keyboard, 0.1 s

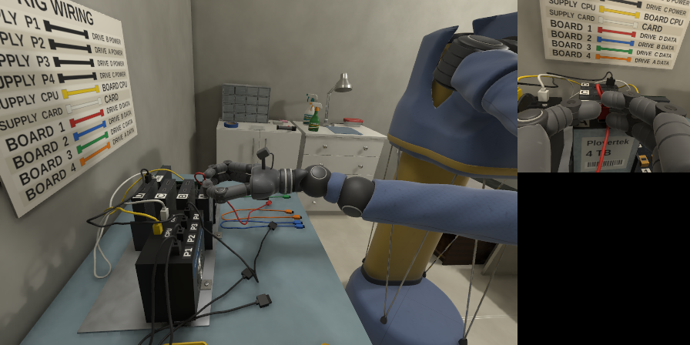R -110 255 498, -99 10 4, 4 -4 100, 3, tips 0 -15 159, 15 6 161, -15 14 161. Base. Camera 1231, 3 41 91, 100 -7 0

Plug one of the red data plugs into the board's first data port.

> x3
